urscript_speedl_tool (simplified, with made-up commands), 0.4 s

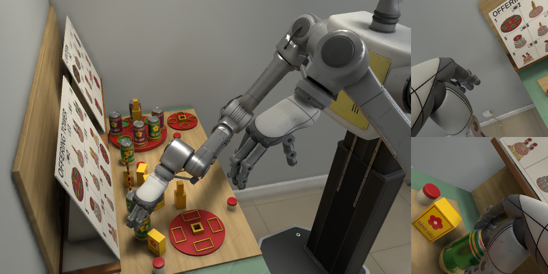R -163 860 750, -32 94 -5, -47 -21 -85, 60, tips 12 12 134, 26 88 135, 7 88 136, -11 44 71. L 124 433 514, 0 100 0, 90 0 43, 104, tips 9 10 133, 25 -112 135, 7 -113 135, -11 -113 131. Base. Camera 948, 2 59 81, 100 -4 0

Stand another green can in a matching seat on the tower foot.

right: speedl(in_tool([0.002, -0.001, 0.006, 0.00, 0.00, 0.00]), a=5)
right: rq_move(143)
right: set_thumb([0.002, 0.013, 0.000])
right: set_index([0.000, -0.015, 0.000])
right: set_middle([0.000, -0.018, 0.000])
right: set_ring([0.000, 0.000, 0.000])
left: speedl(in_tool([0.000, 0.000, 0.000, 0.00, 0.00, 0.00]), a=5)
left: rq_move(0)
left: set_thumb([0.000, 0.000, 0.000])
left: set_index([0.000, 0.000, 0.000])
left: set_middle([0.000, 0.000, 0.000])
left: set_ring([0.000, 0.000, 0.000])
set_base([0.000, 0.000, 0.000])
